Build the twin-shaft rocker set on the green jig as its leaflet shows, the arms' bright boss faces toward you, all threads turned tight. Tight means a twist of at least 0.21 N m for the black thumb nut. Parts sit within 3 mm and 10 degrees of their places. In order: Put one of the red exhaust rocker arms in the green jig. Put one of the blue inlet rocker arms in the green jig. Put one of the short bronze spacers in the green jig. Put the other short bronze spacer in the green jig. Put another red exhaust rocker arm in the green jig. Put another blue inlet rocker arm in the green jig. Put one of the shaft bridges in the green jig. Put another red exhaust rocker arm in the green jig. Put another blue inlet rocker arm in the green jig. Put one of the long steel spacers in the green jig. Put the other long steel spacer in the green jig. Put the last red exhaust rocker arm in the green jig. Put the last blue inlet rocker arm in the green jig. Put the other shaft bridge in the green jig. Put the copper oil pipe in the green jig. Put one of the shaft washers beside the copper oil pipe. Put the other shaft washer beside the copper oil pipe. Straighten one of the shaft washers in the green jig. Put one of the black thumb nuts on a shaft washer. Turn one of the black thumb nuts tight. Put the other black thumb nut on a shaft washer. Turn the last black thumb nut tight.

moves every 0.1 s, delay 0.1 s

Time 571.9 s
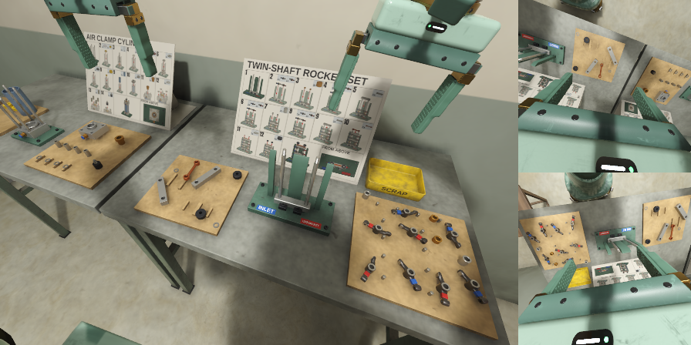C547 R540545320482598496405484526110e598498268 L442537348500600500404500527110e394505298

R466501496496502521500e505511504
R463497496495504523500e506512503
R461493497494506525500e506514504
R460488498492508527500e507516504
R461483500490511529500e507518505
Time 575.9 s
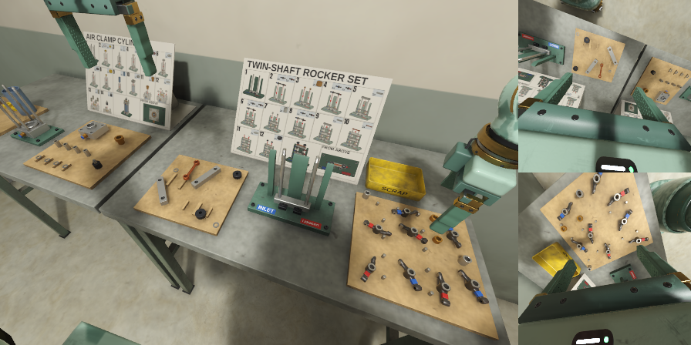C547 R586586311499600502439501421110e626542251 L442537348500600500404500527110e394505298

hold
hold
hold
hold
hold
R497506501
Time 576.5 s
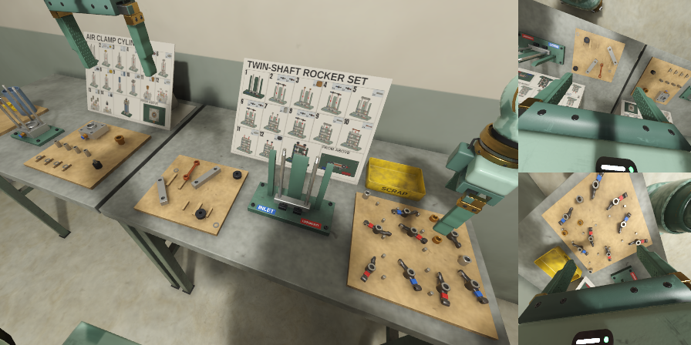C547 R586585310500600500437500422110e626542251 L442537348500600500404500527110e394505298

R493515505500500500460
R486529510500500500460
R481540515500500500460
R478545516500500500463
R478544515
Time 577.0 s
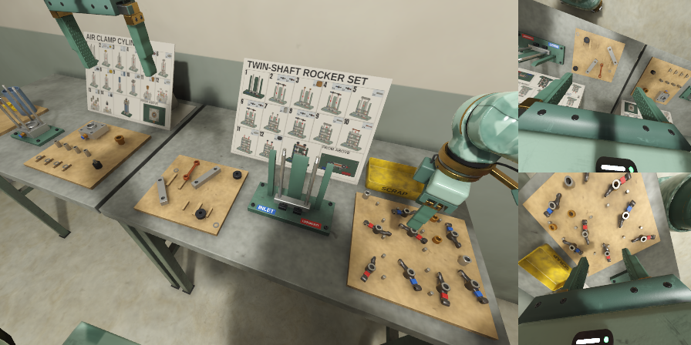C547 R581597315500600499437500422061e622549256 L442537348500600500404500527110e394505298

R483533511
R490521507
R496509503
R498502501
hold
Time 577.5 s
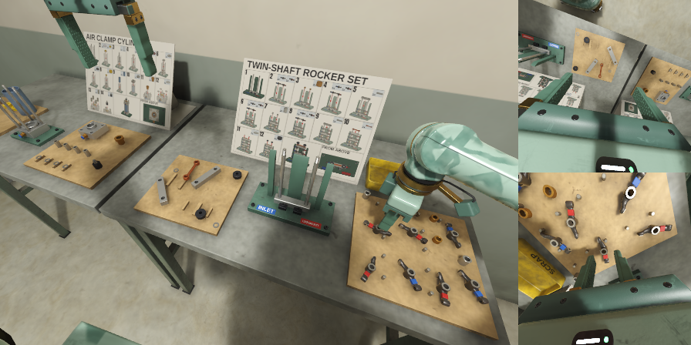C547 R574613320500600499437500422034e616559262 L442537348500600500404500527110e394505298

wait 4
R500499499
hold
hold
hold
R500504500500501500491
R500510500
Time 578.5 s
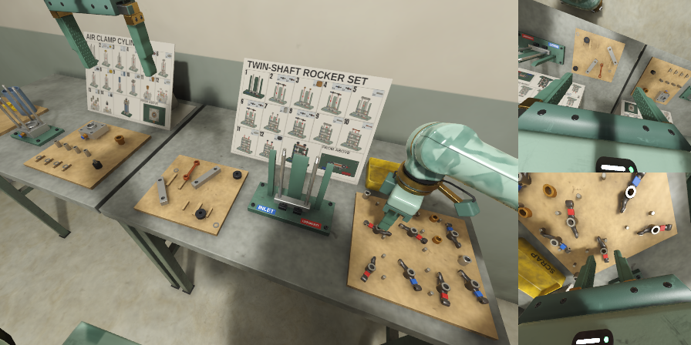C547 R574613320500600500437500422034e616559262 L442537348500600500404500527110e394505298

R500516501500502500500
R500520501501502500500
R499518500
R499512500500501500500
R500506500
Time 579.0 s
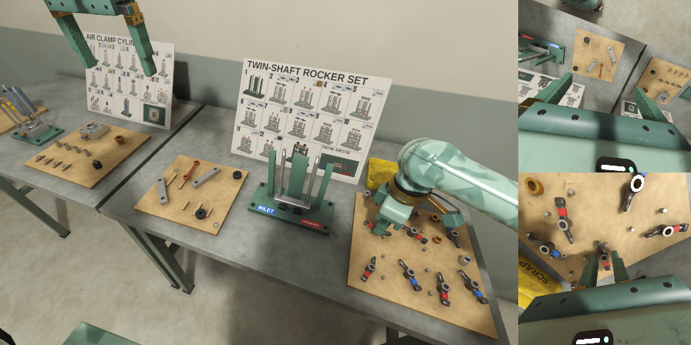C547 R573622320500600500435500424025e614563261 L442537348500600500404500527110e394505298

hold
hold
R500499500500500500485
hold
hold
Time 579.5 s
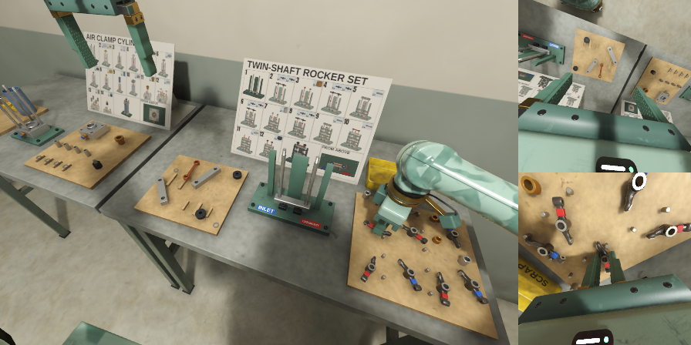C547 R574623321500600500434500424016e614564261 L442537348500600500404500527110e394505298

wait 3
R500492499 L507501498502504497500
R499481499501500500500 L515504497505508493500
R495465501503500503500e505487500 L526508496509513489500
R489452503505500506500 L536510495513519485460
R478445507510500513500 L544512493518523482460
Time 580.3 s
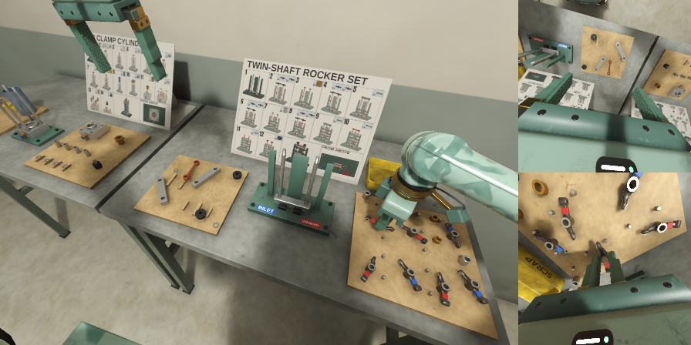C547 R573615321498600502435500424016e615561261 L448539347510599507408507538110e391510298

R468443511515500519500 L549512492522525481460
R464442512518500521500 L551511491525525482460
R463441513519499522500 L551511491528525482462
R463440513519499523500 L550511492530523484500
R463440512518500523500e498507500 L550510491531521485500
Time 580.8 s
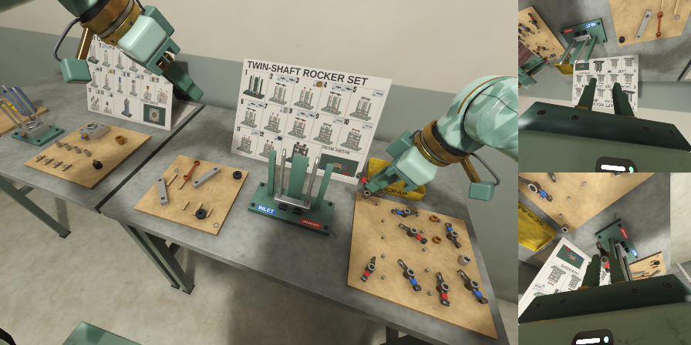C547 R557584327468590529435501424016e619555259 L474546344548581532438506578030e385524298

R466444511517500521500e495509503 L549509491532519486500
R470449510516500519500e493509505 L547508490534516488500
R478462508512500514500 L546508488534514489500e512532514
R486475505508500509500 L546507488534512489500e520547518
R492487502505500505500 L545507489535509490500e527557518
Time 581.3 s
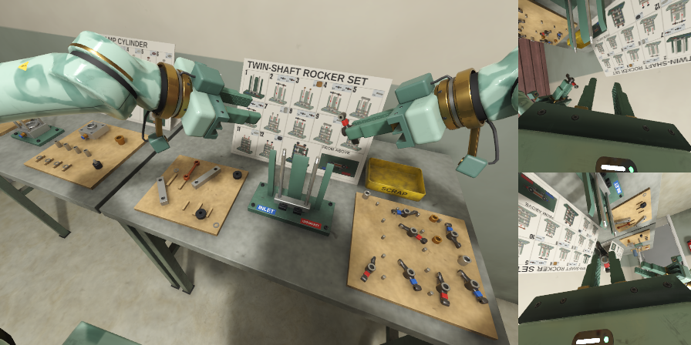C547 R540556332441562551435500424016e617558261 L500552340576542550463465586030e387537302

R497495501 L544507489536506490500e534562514
R500499500500500501500 L542506488535503490500e537563507
L538505489533500490500e538560500
L530505491527499492500
L521505493519499495500
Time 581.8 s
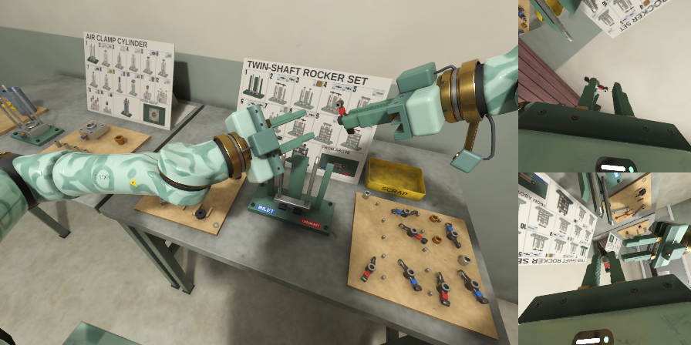C547 R538552333438557553435500424016e616559261 L521555335584499554463427557030e405568308

L511502495510499497500
L504501497
hold
hold
hold
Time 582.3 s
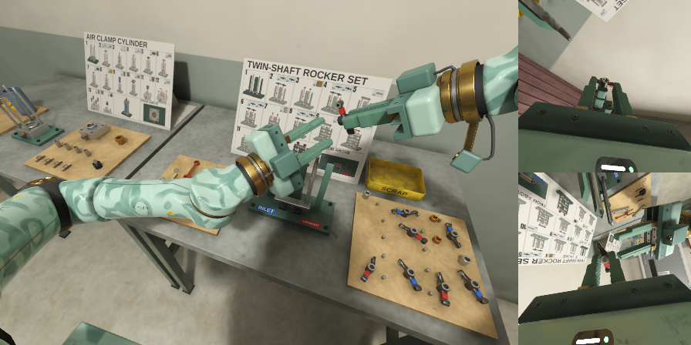C547 R538552333438557553435500424016e616559261 L529557332583481553457418538030e412577306

L503498503501500500495
L507497506
L511496509500500500500
L514496510
L512497508
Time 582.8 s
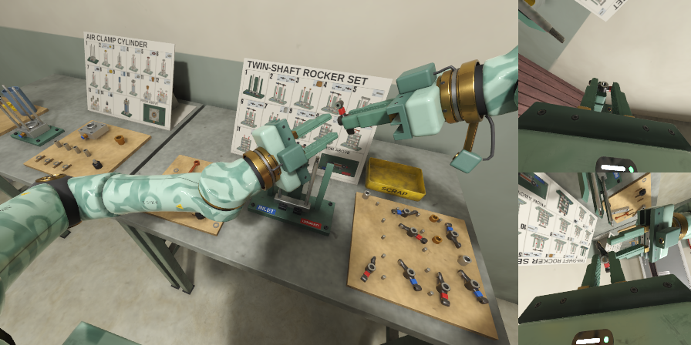C547 R538552333438557553435500424016e616559261 L533556335583480553457418537025e415577308

L508498505
L504498503
L501499500500500500485
hold
hold
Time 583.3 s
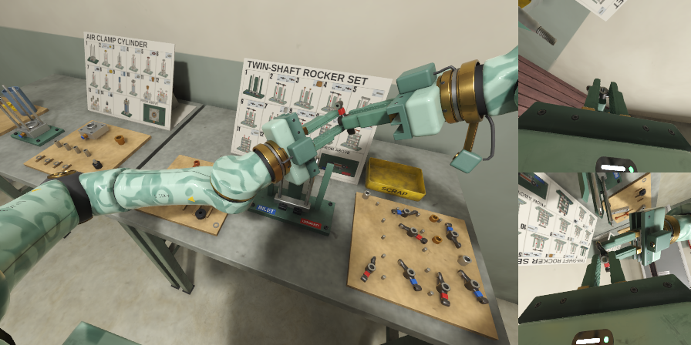C547 R538552333438557553435500424016e616559261 L536555338583480553457418537017e419577310

hold
R500499499500500500514 L500499500500500500492
hold
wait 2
R500499499
R504495496
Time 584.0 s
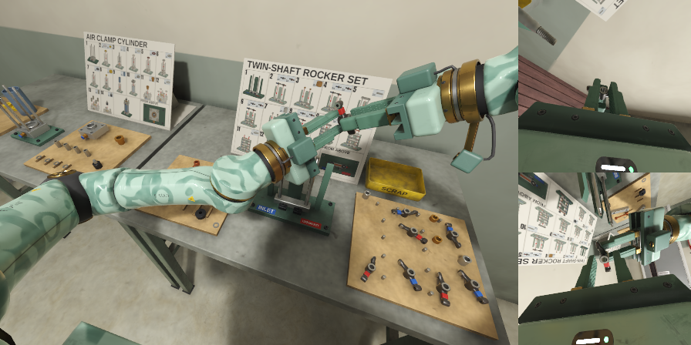C547 R538552333438557553435500424030e616559261 L536555338583481553457418538017e419577310

R510492492501500499500 L500500499
R518496489503496494500 L499501499503498504500
R524504490505491488500 L499502499507496510500
R529521496507483479500 L499502500513492518500e501475514
R532537502510475471500 L498504501518490526500
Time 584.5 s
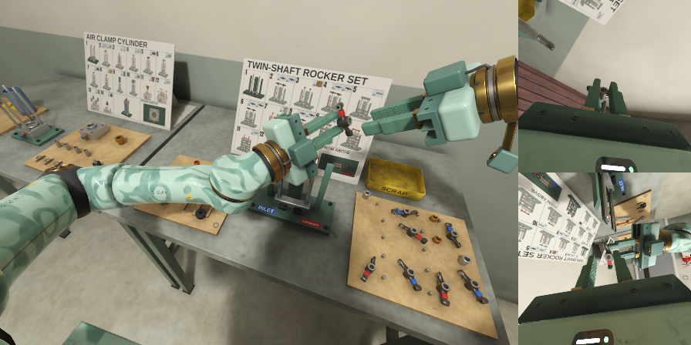C547 R547552329441563551443513419030e620557257 L536556338582485555464411529017e419574311

R534545504510470467500 L496506502521489533500
R536547504509467467504 L496506501523489537500
R537547504508464468500 L496506500523490540500e519463516
R538548504506462469500 L495506500523491541500e524463514
R538547504503461471500 L495505501522492541500e526466512
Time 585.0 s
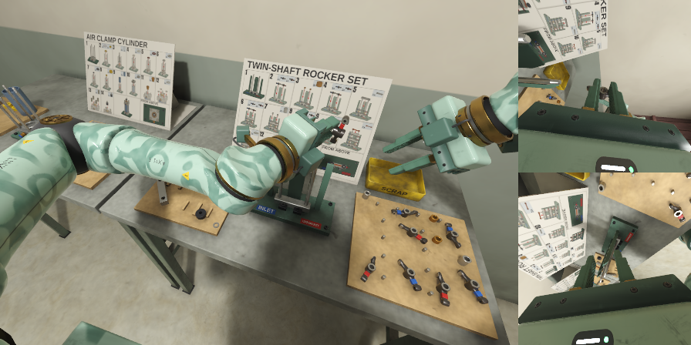C547 R567578331460586533516542411034e620560255 L534559338571511570527405487017e424556320

R537547504501459473500 L495505501521494542500e528469509
R537546504499458475500 L494504501519495543500e529470506
R537545504497457477500 L494504500518496543500e530471504
R535542504495459481500 L495503500516497541500
R531538503494464484500 L495503500513498536500
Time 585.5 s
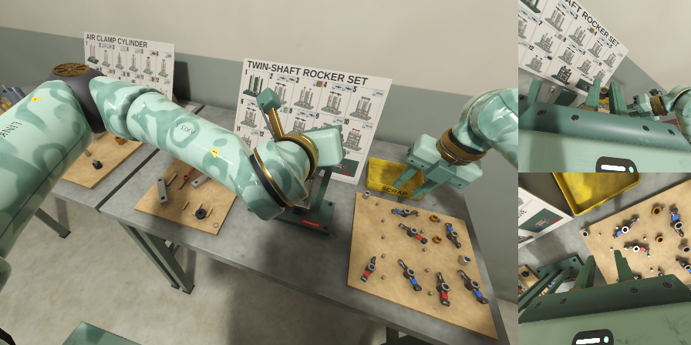C547 R587603333487599510588516455034e615565260 L531562339546529584586463465017e438539324

R523527503495473488500 L497502500508499526500
R514516502497483492500 L498500499505499516500
R506507501499492496500 L499499499502499508500
L500499499
hold
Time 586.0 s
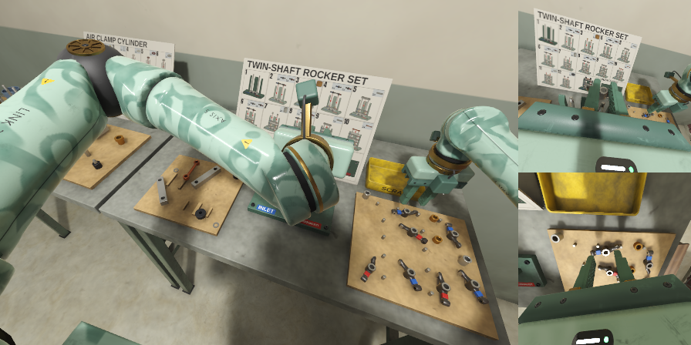C547 R596614334500600500599500489034e609569264 L529562339533534588594501465017e448532324

hold
hold
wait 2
R501507500500501500491 L502507500
R501516500500502500500 L505514500500499500500
R501520500500502500500 L506517500500498500500
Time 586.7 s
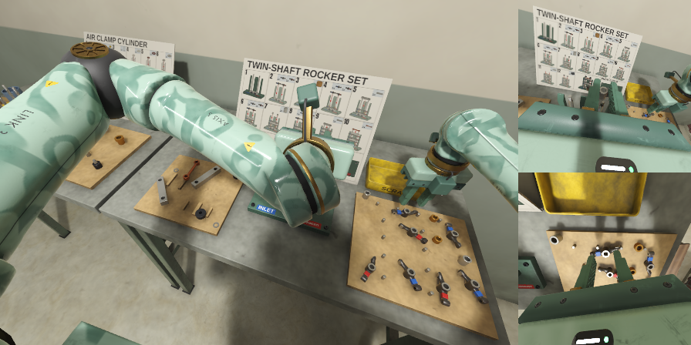C547 R596616334500600500599500488025e609569264 L530565339533534588594500465017e448532324

R501517500 L505517500
R500510499500501500500 L503515500
R499503499500500500488 L501515499
R500500500500500500500 L500519499
R500500500 L500525499e504512499
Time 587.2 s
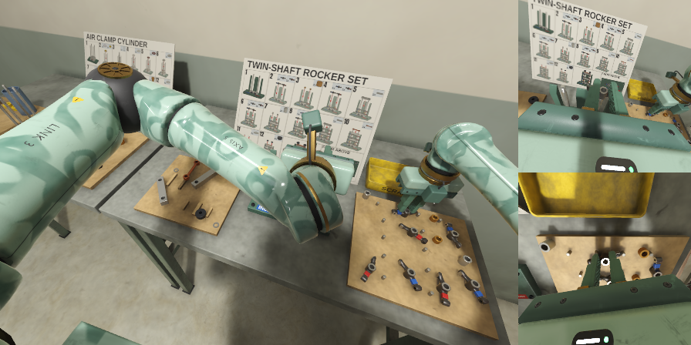C547 R597623334500600500599500487017e607572263 L532574339531534589594500466017e452538324

L500536499e506517498
R500500500500500500496 L500545499e506523497
L500550499
R500499500 L500550499
R500494500 L500545499
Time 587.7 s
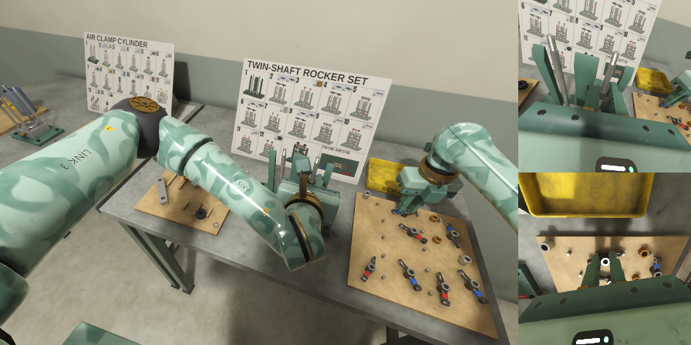C547 R597623334500600500599500486017e607572264 L532597339531534589594500467017e455550322

R500488500 L500538499
R500478499 L500527499e507511496
R500473499 L500516499
R501476499 L500507499
R500484499 L500502499499500501510
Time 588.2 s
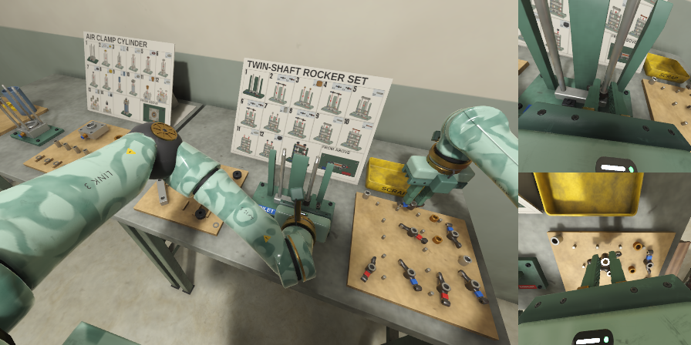C547 R597613334500600500599500486017e609568264 L532612339531534589594500467017e458559320

R500491500 L500499499499500501506
L500499499500500500500
hold
hold
hold
R494495500 L499496494
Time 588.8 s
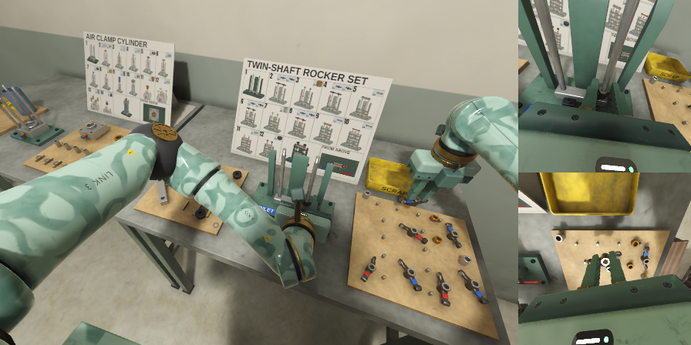C547 R597610334500600500599500486017e610566265 L532612339531534589594501467023e458559319

R488488501500501500500 L496490487500500499500
R477478502500503500500 L490482476501502493500
R467469503500505500500 L485476469503504485507
R459462505500505499500 L482474470505507474500e472511500
R456459506500505499500 L480474476505509465500e468508500
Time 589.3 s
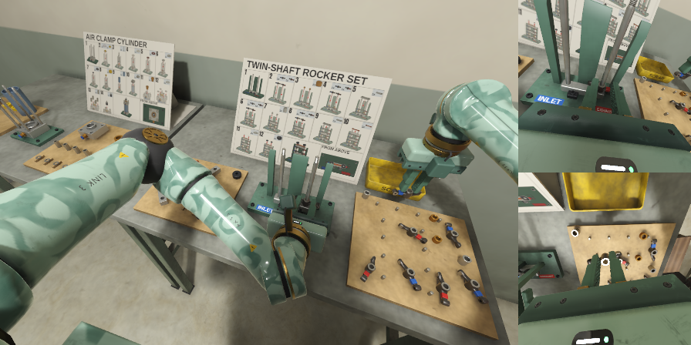C547 R589603335500600500599500483017e608561268 L529607332535531588593495465023e452562320

R455459506500506500500 L476472485501509459500e462503500
R454460505500506501500 L471471494496508456500e457497500
R452461505500506501500 L466469504490508455500e451488499
R450464506500505500500 L463468513485509454500e441485494
R448468507500504500500 L461467520482510454500e430488484
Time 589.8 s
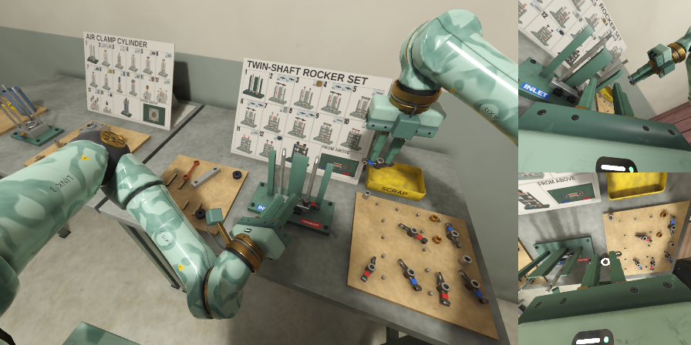C547 R565582339500600500596500473017e598544280 L516592323558497582562437454030e431562320

R445472507500504500500 L460468524479511455500e428487476
R443479506500504500500 L459468527477513457500e432484469
R442485506501503500500 L459468529476514457500e440479468
R445494506 L458468530474515458500e451477467
R451500506 L459469531474517459500e458479466
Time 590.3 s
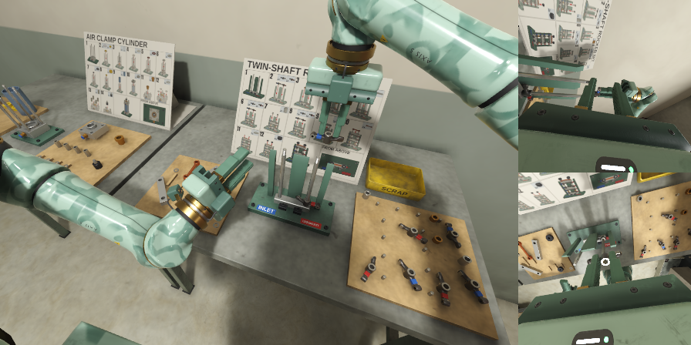C547 R532567343500600499594499465017e575531289 L493574338562474574474404488030e395553307

R465502504 L462471529476517462500e467484469
R478501502 L467474526479515467500e477487476
R491501501 L477481519484511477500
L486488511490507486500
L493495505495504493500
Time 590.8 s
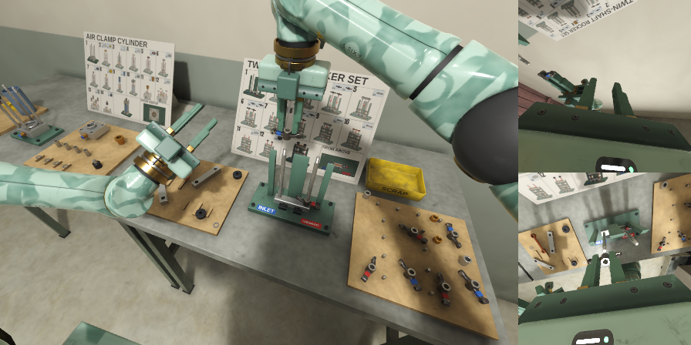C547 R515567345500600500593500464017e559530291 L474559352563464569427443537030e379545292

hold
hold
L500499499
hold
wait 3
L501499498
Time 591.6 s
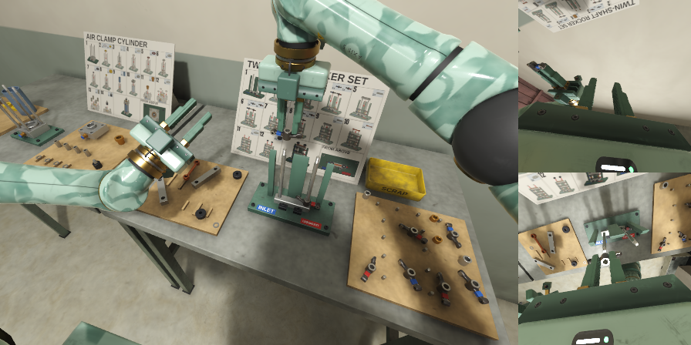C547 R515567345500600500593500465017e559530291 L472558354563463568425449542030e378544291

hold
hold
hold
R499506499500501500500
R498512499500502500500
R499515499
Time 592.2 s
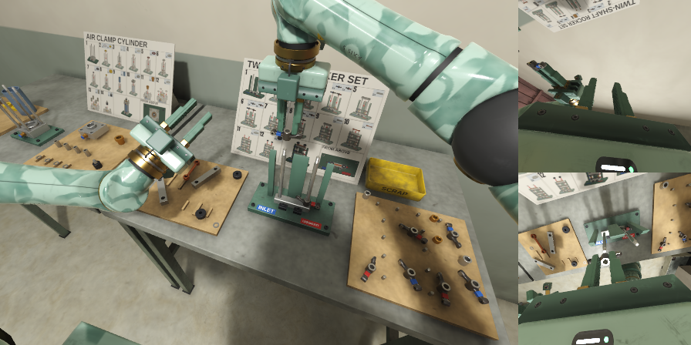C547 R515568345500600500593500464017e559531291 L472558353563463568425449542030e378544291

R499514499500501500500
R500514499
R500514499
R500516499
R500517500501500500500
